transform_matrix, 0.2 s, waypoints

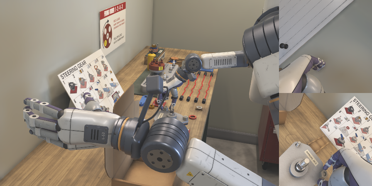R 530 -290 110, -1 -1 -100, 84 54 -1, 14, tips 16 27 124, 15 66 125, 7 45 63, -10 43 56, -22 42 51. L 400 467 458, 91 -40 3, -40 -91 -9, 96, tips 15 12 123, 21 -106 124, 4 -106 125, -13 -107 122, -28 -104 102. Base. Camera -19 886 725, 46 -79 -39, -86 -51 2
right matrix: -0.536 0.844 -0.009 0.530 0.844 0.536 -0.013 -0.290 -0.006 -0.014 -1.000 0.110; gripper: 0.014; thumb: 0.016 0.027 0.124; index: 0.015 0.066 0.125; middle: 0.007 0.045 0.063; ring: -0.010 0.043 0.056; little: -0.022 0.042 0.051
left matrix: -0.062 -0.399 0.915 0.400 -0.070 -0.912 -0.403 0.467 0.996 -0.089 0.029 0.458; gripper: 0.096; thumb: 0.015 0.012 0.123; index: 0.021 -0.106 0.124; middle: 0.004 -0.106 0.125; ring: -0.013 -0.107 0.122; little: -0.028 -0.104 0.102
base: 0.000 0.000 0.000

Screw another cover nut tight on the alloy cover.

right matrix: -0.819 0.575 -0.001 0.531 0.574 0.818 -0.007 -0.291 -0.003 -0.006 -1.000 0.110; index: 0.015 0.067 0.125; middle: 0.007 0.043 0.070; ring: -0.010 0.041 0.062; little: -0.021 0.040 0.056
